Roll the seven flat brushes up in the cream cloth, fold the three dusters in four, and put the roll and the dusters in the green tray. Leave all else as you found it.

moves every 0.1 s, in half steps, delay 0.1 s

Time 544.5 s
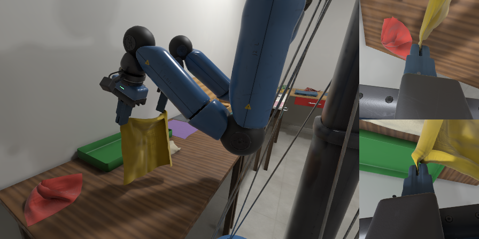C518 R481546418471594518484514402003e564531427 L456545380471594518579534449002e535537346

hold
hold
hold
hold
hold
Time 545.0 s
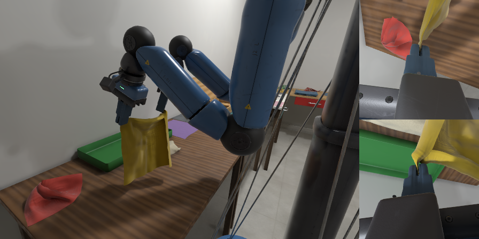C518 R481546418471594518484514402003e564531427 L456545380471594518579534449002e535537346

hold
hold
hold
hold
hold
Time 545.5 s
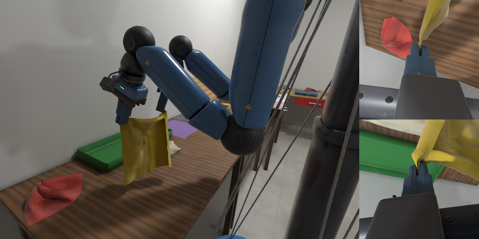C518 R481546418471594518484514402003e564531427 L456545380471594518579534449002e535537346

hold
hold
hold
R506500511 L506500508
R511500522 L510500517
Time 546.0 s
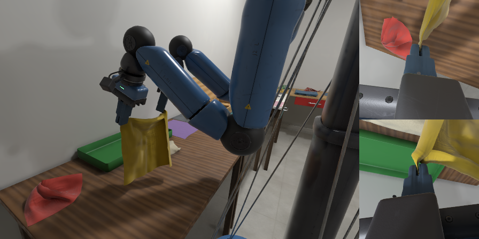C518 R481546419471594518484514402003e564531427 L457545380471594518579534449002e535537346

R516502535498502501500 L515502526
R518502541498504501500 L520502533
R519502538500504500500 L518502531
R516504531 L515504526
R512510519499502498500 L509510516
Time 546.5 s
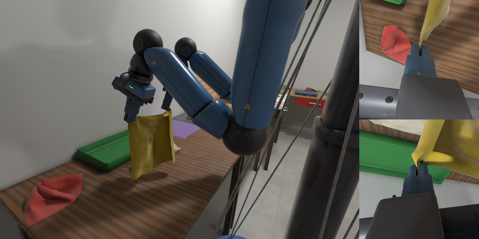C518 R486546428471594518482513403003e569533431 L461546388471594518579534449002e536537346

R506514508498502497500 L505516506499500498500
R502520503498500497500 L505522504498500497500
R502526503498500497500 L505524504498500494500
R504526502498500497500 L504524502498500494500
R504526499496500495500 L503524500498500497500
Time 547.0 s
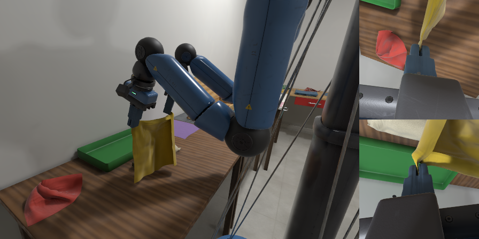C518 R488553430474595516481512402003e573534432 L463552390474595517580530449002e537537345

R501522494 L501522494498500497500
R497518490498500497500 L499520488498500497500
R496516481499500496500 L496516481498500497500
R494514472498500497500 L492516473498500497500
R494514469496500495500 L493516468496500495500
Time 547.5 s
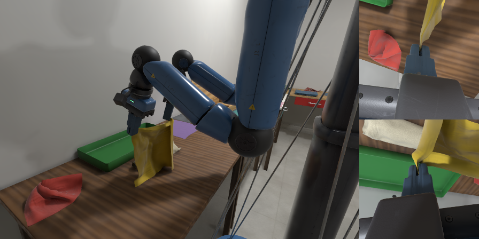C518 R487558427477596515482511402003e572534432 L462557387477596515581527448002e538537344

R494514469 L496514468
R498514471498498497500 L498512471498500497500
R502514473496498495500 L501512474496500495500
R508514477496500495500 L508514477496500495500
R515514476496500495500 L515516476496500495500
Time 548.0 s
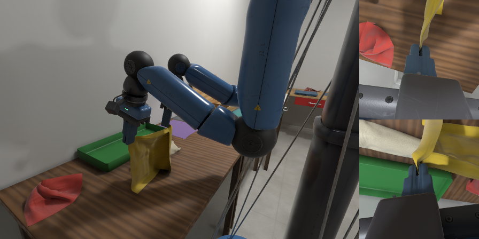C518 R487562419482598512482508402003e570533430 L462562378481598512582522448002e541536344

R524514475495500494500 L524516475495500494500
R528514474495500494500 L528514474495500494500
R528514474495500494500 L528512474495500494500
R526512475495500494500 L526512475495500494500
R521510482495500494500 L521510482495500494500
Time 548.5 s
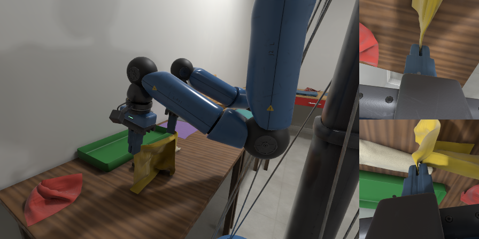C518 R494566412488599508483505402003e573534429 L468566371487599508583515447002e547536342

R513506488496500495500 L516506488496500495500
R506502495
R502500499 L500500497
hold
hold
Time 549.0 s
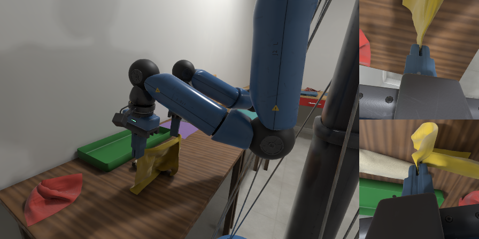C518 R495567410490599506483504402003e574534429 L470567369489599506584513447002e548536342

hold
hold
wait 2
R505502496499500498500 L506502498499500498500
R512504493498502497500 L511504494499500496500
R520508490498504497500 L517508490498500494500
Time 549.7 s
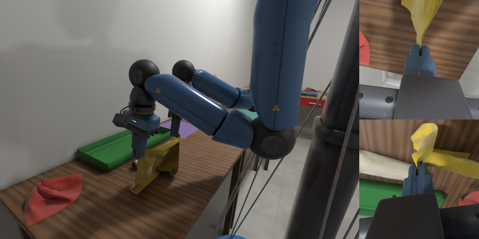C518 R497567409491599505482504402003e574534429 L471567369490599506584511447002e549536341

R525510486496504495500 L524510485496500495500
R531514484496504495500 L530514480496500495500
R532516483496504495500 L531516482496500495500
R531516482495502494500 L531516482496500495500
R530518483495504494500 L528516481495500494500
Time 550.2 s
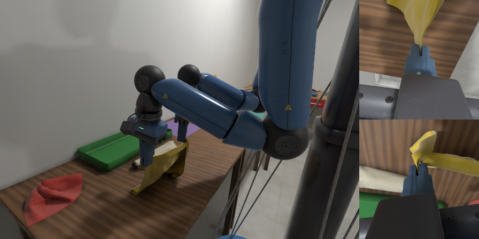C518 R504571405495600502479501402003e579535430 L479571364495600503584506446002e555534340

R527520482497504492500 L527520482494500492500
R525522484496502491500 L527524482494500492500
R525526484493502490500 L527528482496500491500
R525530484493504490500 L525528484494500489500
R522530486494504492500 L522528489493500490500
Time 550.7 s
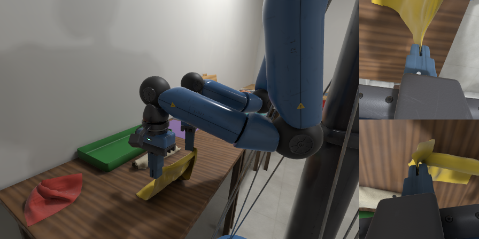C518 R511577401503600498476499403003e581535431 L485577359502600499584497446002e560533339

R516528491494502492500 L516528491494500492500
R506526498495504494500 L506528495495500494500
R498526501496506495500 L498526501496500495500
R492524503498504497500 L492524506498500497500
R489522506498504497500 L489522506499500496500
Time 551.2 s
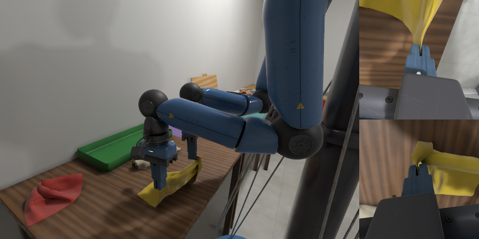C518 R513585399509599494472497404003e582536431 L488585358509599494584489447002e559533339

R486524508498504497500 L488522507499500496500
R486524511499504496500 L486524508498500497500
R481524512499506496500 L481524512498500497500
R478524514498508497500 L476524515498500497500
R472526519498508497500 L472526519498500497500
